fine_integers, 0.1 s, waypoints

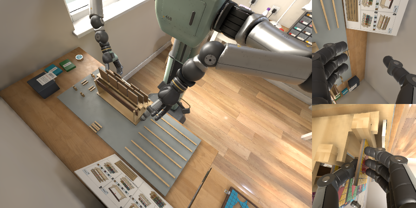R 367 -227 970, 29 68 -68, -96 21 -20, 7, tips 0 -15 144, 23 10 147, 0 9 145, -23 9 147. L 547 165 1204, 66 -21 -72, 72 -6 69, 65, tips 0 45 145, 23 -38 147, 0 -38 147, -23 -37 146. Base. Camera 776 296 1742, -45 -23 -86, -60 79 11
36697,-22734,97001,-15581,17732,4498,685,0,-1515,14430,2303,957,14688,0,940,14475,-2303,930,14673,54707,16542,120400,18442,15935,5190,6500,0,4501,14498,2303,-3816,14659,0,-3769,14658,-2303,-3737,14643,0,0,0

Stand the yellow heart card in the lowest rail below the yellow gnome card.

36720,-23226,97612,-15194,17824,4160,1368,0,-1787,14343,2303,1303,14679,0,1305,14472,-2303,1301,14670,56244,12535,121226,17707,17323,2575,4164,0,3442,14499,2303,-2275,14663,0,-2226,14662,-2303,-2167,14647,22,-6,-4
